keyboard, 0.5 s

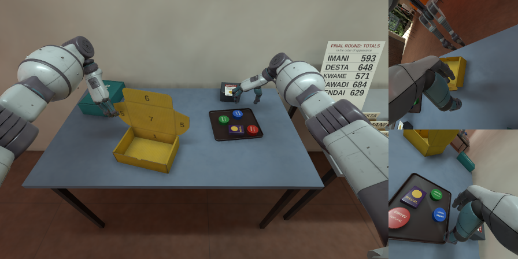R 282 637 810, 4 99 16, -99 1 17, 82, tips 21 6 153, 30 109 155, 5 109 155. L -385 555 660, 8 95 30, -47 -23 85, 64, tips 21 -16 153, 30 -101 155, 6 -100 155. Base. Head -10 47. Camera 750, 0 73 68, 100 0 0

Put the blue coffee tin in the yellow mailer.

R> a25 f37 s8
